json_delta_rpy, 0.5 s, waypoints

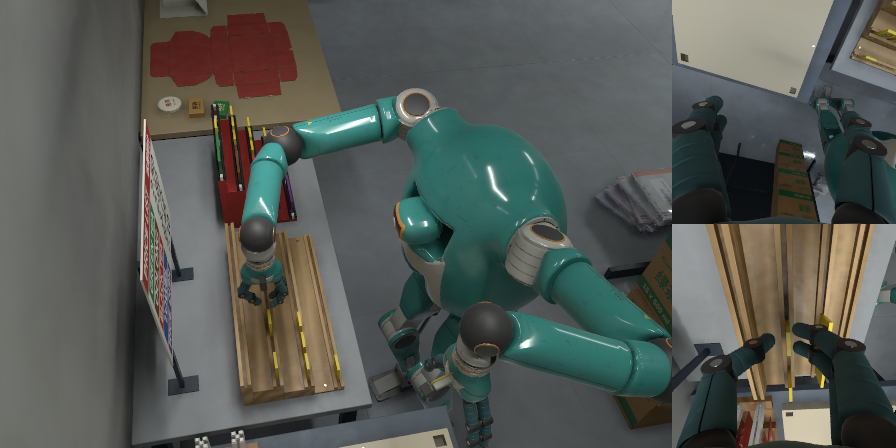R 504 -48 939, -1 -1 -100, -97 25 1, 19, tips 0 -19 145, 12 17 147, -12 17 147. L 332 407 1154, 0 0 -100, 0 -100 0, 126, tips 0 75 145, 12 -74 147, -12 -74 147. Base. Camera 717 689 2083, -30 -58 -76, -90 42 4

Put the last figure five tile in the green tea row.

{"right": {"position": {"x": 2.1, "y": 23.3, "z": -14.0}, "rotation": {"roll": -0.1, "pitch": -0.6, "yaw": 0.0}, "thumb": {"thumb_x": 0.0, "thumb_y": -0.5, "thumb_z": 0.0}, "index": {"index_x": 0.0, "index_y": 0.1, "index_z": 0.0}, "middle": {"middle_x": 0.0, "middle_y": -0.3, "middle_z": 0.1}}, "left": {"position": {"x": 0.1, "y": -0.8, "z": 0.2}, "rotation": {"roll": -0.1, "pitch": 0.2, "yaw": 0.0}}, "base": {"forward": -0.2, "left": 0.0, "turn_left": 0.0}}
